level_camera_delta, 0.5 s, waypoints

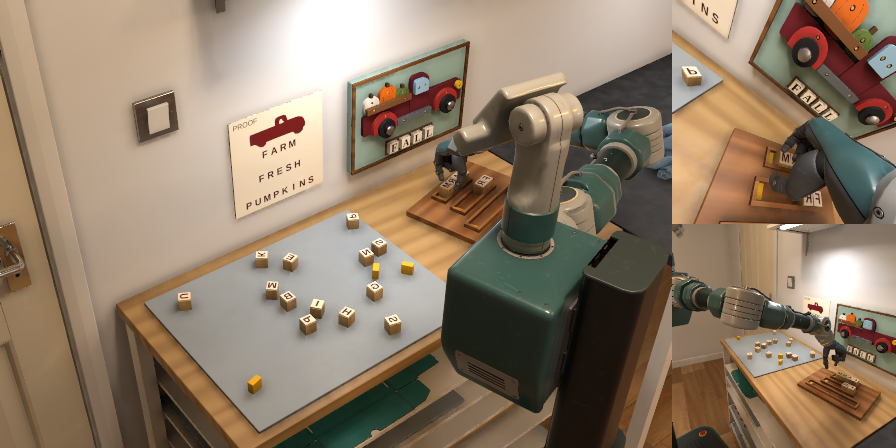R 265 1132 1682, 0 100 1, -60 -1 80, 22, tips 15 21 124, 15 73 126, 7 43 74, -10 40 66, -21 39 60. Base. Camera 1220, 0 60 80, 100 0 0

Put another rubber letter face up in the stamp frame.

R324500392500564500501t500500500i500500500m500500500r500501500l500500500
